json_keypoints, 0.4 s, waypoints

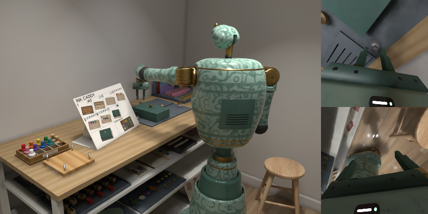R 351 -216 691, 0 0 -100, 0 -100 0, 110. L 587 466 929, 0 0 -100, 26 97 0, 36. Base. Camera -1494 544 1573, 94 -10 -32, -10 -99 2
{"right": {"points": [351.1, -215.5, 810.9, 350.7, -150.6, 690.8, 350.7, -280.6, 691.0]}, "left": {"points": [586.4, 465.7, 1049.3, 594.1, 493.0, 929.4, 579.5, 438.5, 929.3]}, "base": [0.0, 0.0, 0.000]}

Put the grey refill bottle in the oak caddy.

{"right": {"points": [351.2, -215.6, 810.8, 350.8, -150.7, 690.8, 350.8, -280.7, 690.9]}, "left": {"points": [593.0, 466.8, 1015.4, 600.8, 494.1, 895.5, 586.2, 439.6, 895.4]}, "base": [0.2, -0.2, 0.000]}
